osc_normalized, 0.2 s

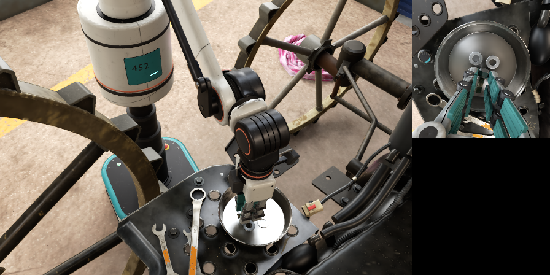R 813 -3 45, 0 0 -100, 98 -22 0, 20. Camera 1165 -289 816, -57 29 -77, 45 89 0

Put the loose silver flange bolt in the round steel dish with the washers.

[-0.001, -0.001, -0.062, 0.000, 0.000, 0.000, 1.00]
